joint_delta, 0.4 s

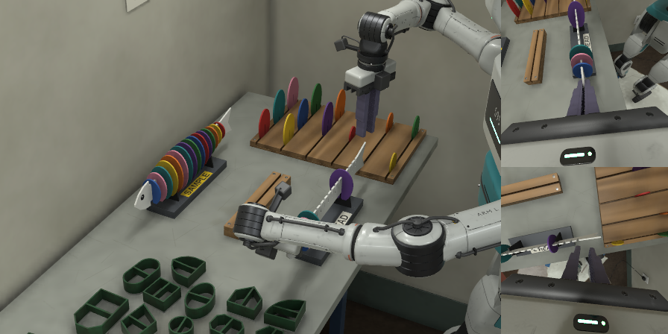R joints 101 61 -85 120 -78 100 -75, 378 -256 1037, 1 0 -100, -69 -72 0, 20. L joints 81 23 -88 46 130 -86 -96, 546 82 942, -29 -64 -71, -91 41 0, 3. Torso joints 382. Base. Camera 563 1424 2007, 4 -84 -54, -100 -5 0

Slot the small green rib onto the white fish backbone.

R480753510591485516620500 L500500500500500499499497 B500500500
